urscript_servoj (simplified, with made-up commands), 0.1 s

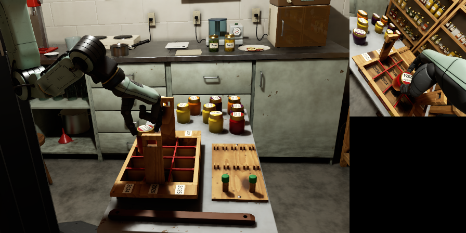R joints 15 -1 118 30 -93 -46, 507 6 151, 1 1 -100, 77 63 1, 26, tips 20 25 148, 20 88 150, 8 54 76, -13 52 67. Torso joints 749. Base. Camera 952 -715 531, -40 83 -38, 91 42 -5
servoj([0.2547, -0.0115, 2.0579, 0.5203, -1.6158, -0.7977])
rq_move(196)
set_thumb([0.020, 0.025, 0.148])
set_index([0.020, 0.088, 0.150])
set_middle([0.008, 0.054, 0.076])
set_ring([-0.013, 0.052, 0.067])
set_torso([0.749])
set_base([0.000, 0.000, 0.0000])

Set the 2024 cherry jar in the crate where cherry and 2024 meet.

servoj([0.3167, -0.0353, 2.0534, 0.5335, -1.6226, -0.8560])
rq_move(230)
set_thumb([0.021, 0.047, 0.144])
set_index([0.023, 0.067, 0.145])
set_middle([0.008, 0.054, 0.075])
set_ring([-0.013, 0.052, 0.068])
